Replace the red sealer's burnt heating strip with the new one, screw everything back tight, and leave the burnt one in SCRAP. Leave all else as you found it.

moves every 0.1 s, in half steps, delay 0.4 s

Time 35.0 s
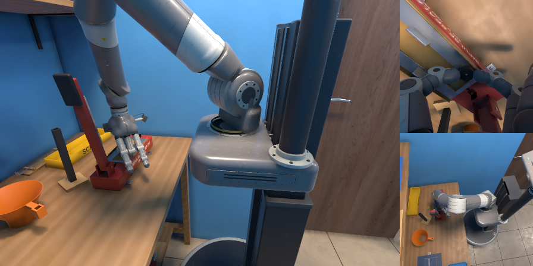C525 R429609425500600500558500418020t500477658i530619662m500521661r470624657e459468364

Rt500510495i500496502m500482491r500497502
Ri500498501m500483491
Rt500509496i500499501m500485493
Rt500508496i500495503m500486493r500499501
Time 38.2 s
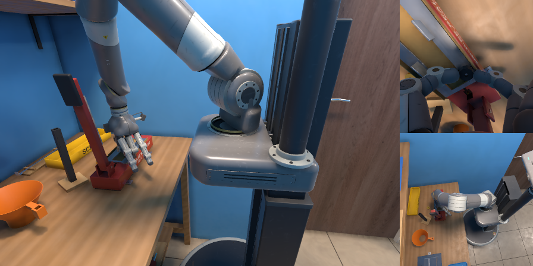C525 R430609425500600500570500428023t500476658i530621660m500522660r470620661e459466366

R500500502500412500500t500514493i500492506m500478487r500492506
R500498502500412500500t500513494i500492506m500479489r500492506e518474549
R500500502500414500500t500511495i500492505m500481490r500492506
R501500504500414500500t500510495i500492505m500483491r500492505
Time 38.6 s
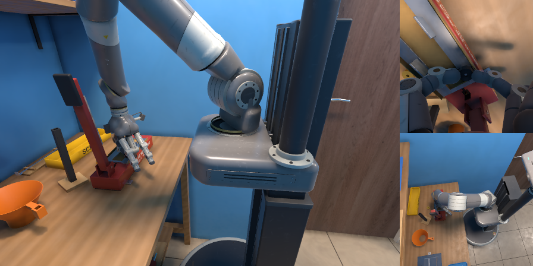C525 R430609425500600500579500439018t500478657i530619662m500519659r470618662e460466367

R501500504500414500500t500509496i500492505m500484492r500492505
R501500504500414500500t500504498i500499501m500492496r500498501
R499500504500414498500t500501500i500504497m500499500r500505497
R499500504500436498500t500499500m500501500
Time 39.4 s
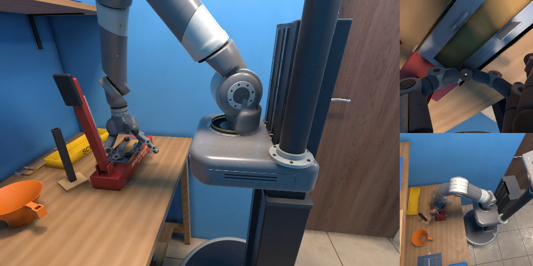C525 R430609426500600500578500562019t500477657i530607670m500520660r470608670e466458385

R502500498500606500500t500499500i500503498m500501500r500504497
R500500498500604500500t500502500i500514489m500499499r500514489
R500500500500602500500t500507498i500511492m500491496r500510492
R498500500500576500500t500514495i500502499m500480490r500503498
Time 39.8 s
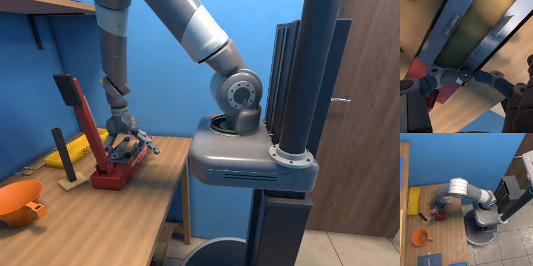C525 R430609426500600500593500537026t500474657i530610668m500523660r470611668e466458384

Rt500504501i500505496m500500501r500504496
R500500500500484500500t500504499i500501499m500492497r500501499e507494513
R500500500500446500500t500511495i500496503m500481490r500498501
R500502500500426500500t500515491i500492506m500473484r500492506
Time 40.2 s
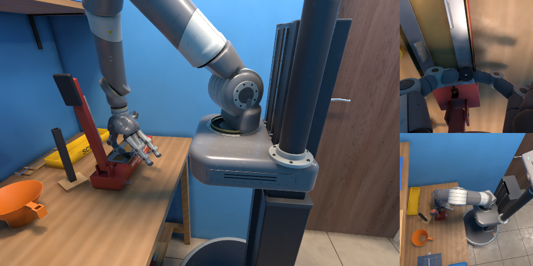C525 R430609426500600500592500461021t500476657i530621660m500520659r470621661e462463373

R500502502500422500500t500513492i500492506m500477486
R500500502500422500500t500514493i500492506m500477488r500492506
R500500502500422500500t500512494i500492505m500479489r500492505
R500502502500422500500t500506497i500498501m500489495r500498502
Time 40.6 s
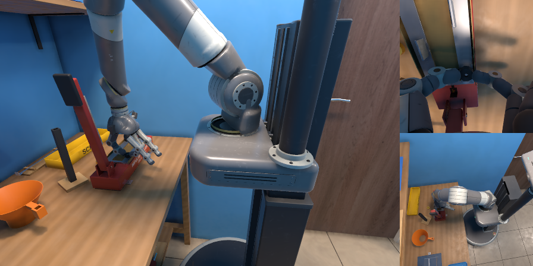C525 R430609426500600500598500479018t500478657i530619661m500519659r470620661e462462374

R500502502500424500500t500500499i500504497m500499500r500504497
R500502502500444500500t500498500m500501500
Rt500497500m500503500
R500502500500524500500m500503500
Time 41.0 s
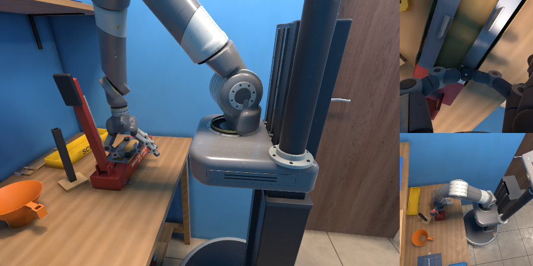C525 R430609426500600500592500539017t500478657i530609668m500519659r470610668e465459382

R502500500500570500500t500498500
R500500500500596500500
R500500498500602500500
R500500498500602500500t500501501i500510492m500496501r500509493
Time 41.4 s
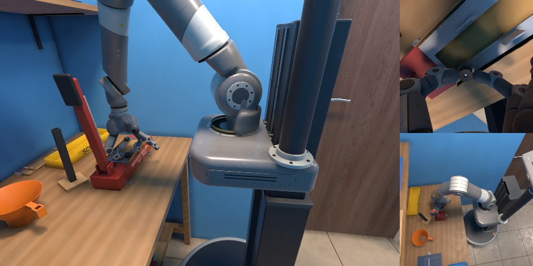C525 R430609426500600500575500566021t500476657i530614665m500521659r470615665e467457386

R500500498500602500500e483520456
R500500500500578500500
R500500500500536500500t500505498i500501499m500494496r500501499
Rt500512495i500493506m500484491r500494505
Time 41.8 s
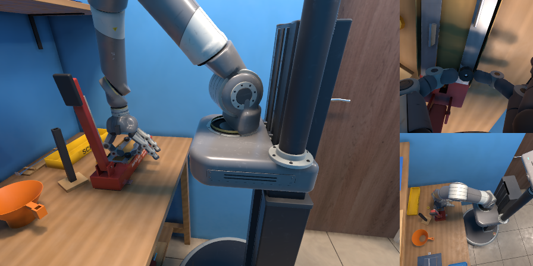C525 R430609426500600500600500498025t500474657i530615665m500523659r470615664e464460379

Rt500516492m500476485r500493506
Ri500492506m500478487r500492506
R500500500500480500500t500514493i500492506m500478487r500492506
R500500500500448500500t500513494i500492506m500479488r500492506
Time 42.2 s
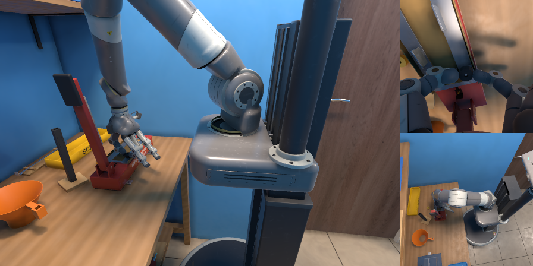C525 R430609426500600500588500453022t500476658i530623658m500521660r470623658e461463372

R500500500500428500500i500492505m500480489r500492505
R500500500500422500500t500512495i500492505m500481490r500492505
R500500500502420500500t500511495i500492505m500482491r500492505
R500500500502422500500i500492505m500483491r500492505
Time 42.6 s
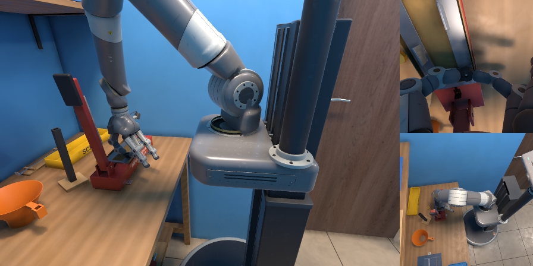C525 R430609426499600500593500464019t500478657i530613666m500520659r470614666e462463372

R500500502500422498500t500505498i500498501m500491496r500498501
R500500502500422498500t500500499i500504497m500499500r500504497
R500500502500442500500t500498500m500501500
R500500502500478500500t500497500m500502500
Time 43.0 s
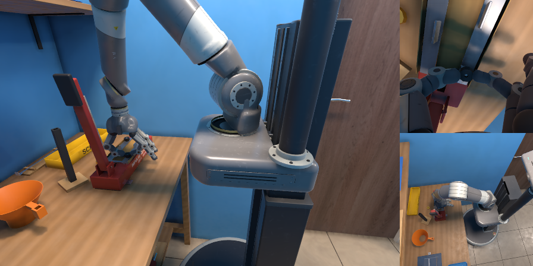C525 R430609426499600500599501516019t500478657i530605671m500520660r470605671e465460380

R500500500500522500500i500502499m500502500
R500502500500560500500
R502500498500582500500t500499500
R502500498500588500500i500505497m500501499r500505497
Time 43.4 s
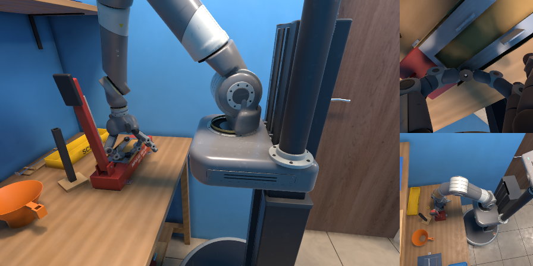C525 R430609426500600500575500566023t500476657i530606671m500522660r470606670e467457386

R500500498500588500500t500501500i500517487m500499499r500517487e487512468
R500500500500586500500t500506498i500514490m500491496r500514490
R500500500500564500500t500503501i500512490m500497501r500512490
Rt500501500i500505496m500499500r500505496
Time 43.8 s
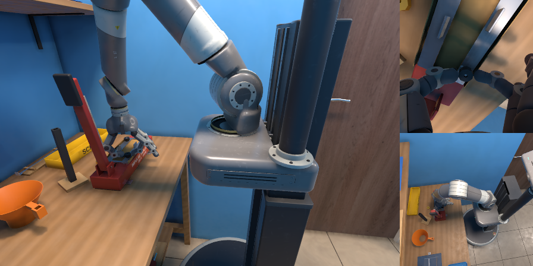C525 R430609426500600500597500525026t500474657i530607670m500523660r470607670e465459381

R500500500500480500500t500508496i500498502m500488494r500499502
R500500502500440500500t500515492i500492506m500476486r500495504
R500500502500418500500t500518490i500492506m500472482r500492506
R500500502500412500500t500516492i500492506m500476485r500492506
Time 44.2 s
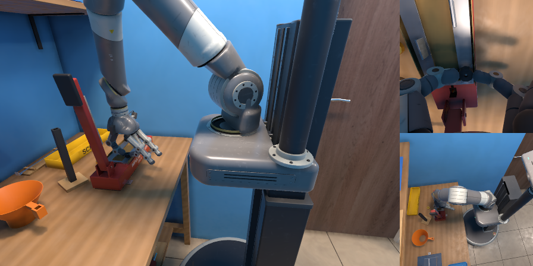C525 R430609426500600500596500471022t500476657i530623659m500521660r470622658e462462374

R498500502500412500500t500508497i500500501m500487494r500499501
R500502500500412500500t500500499i500504498m500499500r500505497
R501504496502430498500t500499499i500505496m500501500
R503504495503466495500t500497500m500503500
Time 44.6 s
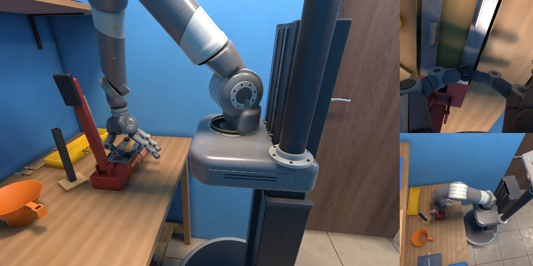C525 R430609426500600500600500509017t500478656i530617663m500519658r470618662e464460379

R504504497506492491500t500498500
R502506498511500485500r500501499
R500506498512502487500
Rr500499500
